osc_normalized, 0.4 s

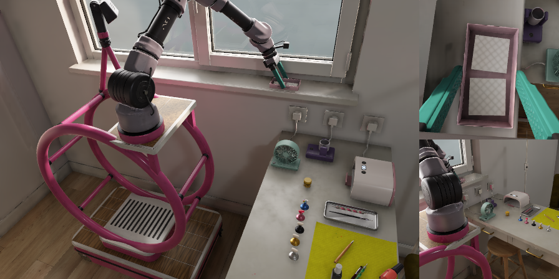R 677 421 1016, 49 -1 -87, 0 -100 1, 69. Camera 909 -921 1694, -35 73 -59, 92 38 -8

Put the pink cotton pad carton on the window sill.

[0.004, 0.001, -0.029, -0.006, 0.003, -0.002, -1.00]
